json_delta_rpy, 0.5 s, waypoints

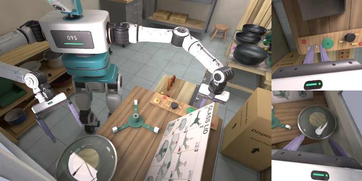R 517 32 120, 41 38 -83, 68 -74 0, 110. L 323 706 59, 0 0 -100, -46 -89 0, 24. Base. Camera 834 355 716, -70 -4 -71, -5 100 0

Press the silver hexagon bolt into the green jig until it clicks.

{"right": {"position": {"x": -0.3, "y": 0.2, "z": 0.2}}, "left": {"position": {"x": -3.9, "y": 3.0, "z": -24.2}}}
